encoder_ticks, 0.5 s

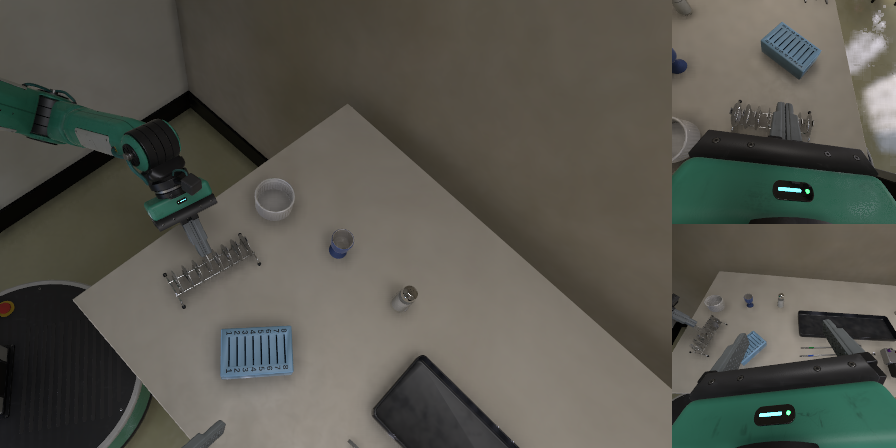R joints 21 38 15 129 -113 85 -19, 550 -326 353, 75 48 -45, 62 -74 23, 110. L joints 20 24 -30 122 -129 79 -17, 510 49 125, 30 -65 -70, -91 -42 -1, 0. Torso joints 662. Camera 541 -312 960, 24 40 -88, 96 -20 18
2290,2485,2216,3520,766,3016,1837,110,2280,2324,1709,3438,581,2951,1859,0,662

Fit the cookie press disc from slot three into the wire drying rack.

2290,2485,2217,3520,766,3016,1837,110,2271,2327,1707,3432,578,2940,1850,0,662
